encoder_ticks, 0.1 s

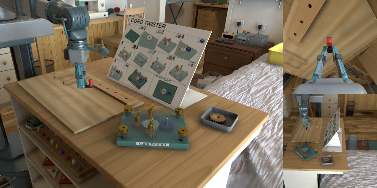R joints -4 84 70 70 0 -84 143, 646 41 78, 0 0 -100, 65 -76 0, 15. Torso joints 675. Base. Camera 1342 -390 430, -61 66 -44, 73 69 2
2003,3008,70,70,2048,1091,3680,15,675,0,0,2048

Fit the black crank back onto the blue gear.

1996,3026,99,99,2048,1071,3686,0,674,0,0,2048
